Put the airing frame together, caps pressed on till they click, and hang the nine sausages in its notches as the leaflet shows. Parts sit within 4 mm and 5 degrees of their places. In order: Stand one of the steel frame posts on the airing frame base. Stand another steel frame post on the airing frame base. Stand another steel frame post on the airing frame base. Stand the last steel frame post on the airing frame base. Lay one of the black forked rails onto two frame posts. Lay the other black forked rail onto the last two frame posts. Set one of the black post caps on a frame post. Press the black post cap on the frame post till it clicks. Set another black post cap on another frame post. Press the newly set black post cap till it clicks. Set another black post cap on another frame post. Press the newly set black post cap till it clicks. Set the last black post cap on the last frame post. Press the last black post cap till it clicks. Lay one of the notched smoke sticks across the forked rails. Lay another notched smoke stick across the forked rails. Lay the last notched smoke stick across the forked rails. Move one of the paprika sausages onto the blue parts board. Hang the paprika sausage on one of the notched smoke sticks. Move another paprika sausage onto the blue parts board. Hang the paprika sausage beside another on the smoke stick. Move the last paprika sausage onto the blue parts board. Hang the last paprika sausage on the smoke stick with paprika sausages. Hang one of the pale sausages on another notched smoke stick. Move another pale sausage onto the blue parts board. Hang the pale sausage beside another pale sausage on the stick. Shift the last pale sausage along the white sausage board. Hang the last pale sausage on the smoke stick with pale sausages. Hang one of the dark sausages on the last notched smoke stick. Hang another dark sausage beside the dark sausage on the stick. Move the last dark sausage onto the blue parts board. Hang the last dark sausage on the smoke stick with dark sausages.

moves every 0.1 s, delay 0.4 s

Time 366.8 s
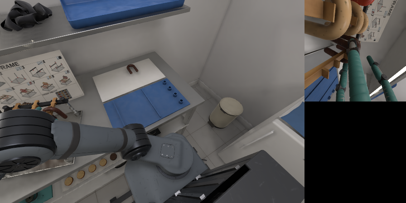C553 R377614316480544588414449506075e438551271

hold
hold
R499501500499500498500
R498503500497499496500
R498505500497499495500
R499506500497499496500
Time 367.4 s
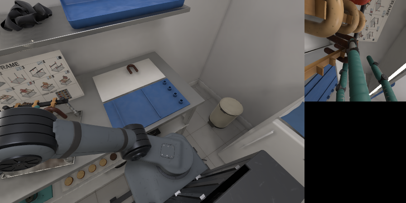C553 R377612316480544588414449506075e439550271

R499506500498499497500
R500506500
hold
R500501500
hold
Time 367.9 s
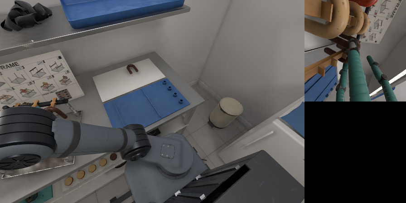C553 R377614316482548586411455507075e438551272

hold
R500500500500500500510
R500500500500500500507
hold
R500499500
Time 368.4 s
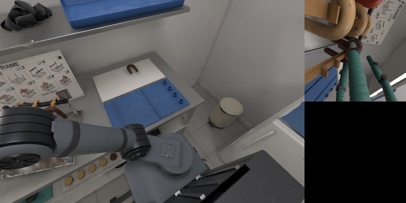C553 R376615316482549585410457507075e438551272

R501495497
R503489493
R511481492
R521475495
R533473502
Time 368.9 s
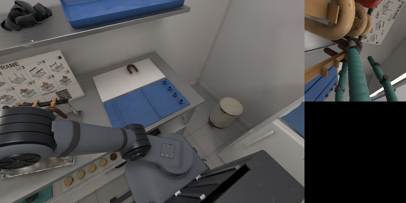C553 R377614315482549585410457507082e438551272

R542473507
R547473511
R546474511
R536480508
R524487505
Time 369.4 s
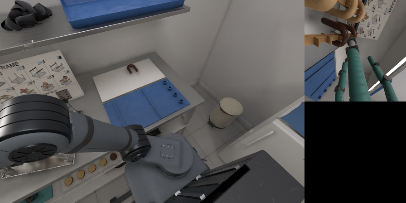C553 R390601314481549585410456506082e453542275

R512494503
hold
hold
hold
B500499500
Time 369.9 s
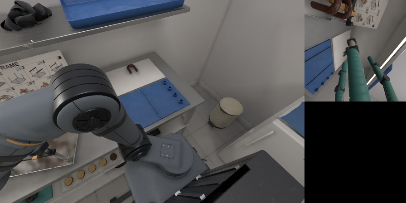C553 R407592318481550585410456506082e470536283

B499493500
B499482500
B500469500
B500457500
B500448500
